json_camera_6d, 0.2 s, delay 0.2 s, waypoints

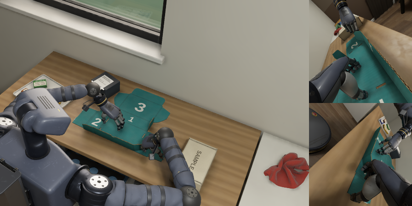R -8 240 1675, 23 60 76, -85 -25 45, 53, tips 15 0 124, 15 93 125, 6 44 74, -10 40 66, -21 39 59. L -221 115 1808, -6 70 71, -91 -33 24, 74, tips 8 -2 124, 19 -91 125, 3 -91 125, -12 -84 122, -28 -87 110. Base. Camera 2160, 8 -71 -70
{"right": {"position": [-0.008, 0.240, 1.675], "rotation": [-0.467, 0.756, -0.459, -0.855, -0.253, 0.453], "gripper": 0.053, "thumb": [0.015, 0.000, 0.124], "index": [0.015, 0.093, 0.125], "middle": [0.006, 0.044, 0.074], "ring": [-0.010, 0.040, 0.066], "little": [-0.021, 0.039, 0.059]}, "left": {"position": [-0.221, 0.115, 1.808], "rotation": [-0.404, 0.635, -0.659, -0.913, -0.327, 0.244], "gripper": 0.074, "thumb": [0.008, -0.002, 0.124], "index": [0.019, -0.091, 0.125], "middle": [0.003, -0.091, 0.125], "ring": [-0.012, -0.084, 0.122], "little": [-0.028, -0.087, 0.110]}, "base": [0.000, 0.000, 0.000]}

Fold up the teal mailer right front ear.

{"right": {"position": [-0.037, 0.196, 1.702], "rotation": [-0.485, 0.689, -0.539, -0.857, -0.251, 0.450], "gripper": 0.053, "thumb": [0.015, 0.000, 0.124], "index": [0.015, 0.094, 0.125], "middle": [0.006, 0.044, 0.075], "ring": [-0.010, 0.040, 0.066], "little": [-0.022, 0.039, 0.059]}, "left": {"position": [-0.227, 0.130, 1.819], "rotation": [-0.407, 0.615, -0.676, -0.908, -0.350, 0.228], "gripper": 0.059, "thumb": [0.015, -0.005, 0.125], "index": [0.021, -0.088, 0.126], "middle": [0.004, -0.090, 0.125], "ring": [-0.012, -0.084, 0.122], "little": [-0.028, -0.087, 0.110]}, "base": [0.000, 0.000, 0.001]}
